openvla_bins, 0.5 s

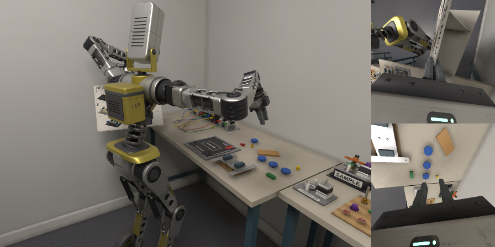R 366 -17 1065, 38 86 34, 59 -51 63, 30. L -395 -240 1532, -2 98 -21, -26 20 95, 3. Base. Camera 573, 0 -95 -32

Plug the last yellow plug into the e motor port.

128 128 127 128 128 128 69 128 128 128 128 128 128 0 128 128 67
